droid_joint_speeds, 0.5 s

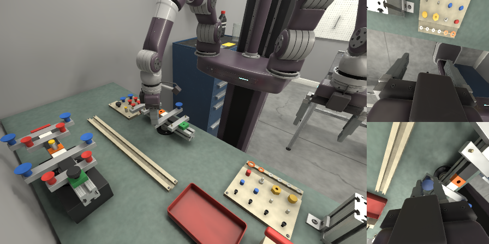R joints -10 39 24 80 1 36 54, 504 -109 106, 0 1 -100, -70 -71 -1, 29. L joints 35 6 25 113 0 36 -35, 320 371 219, 0 1 -100, 0 -100 -1, 94. Torso joints 740. Base. Camera 837 317 501, -61 -51 -61, -66 75 3

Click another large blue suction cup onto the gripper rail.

[0.00, 0.04, 0.01, -0.02, 0.00, -0.02, 0.00, 1.00, 0.00, 0.00, 0.00, -0.01, 0.00, 0.01, 0.01, 0.00, -0.001, 0.000, 0.000, 0.000]
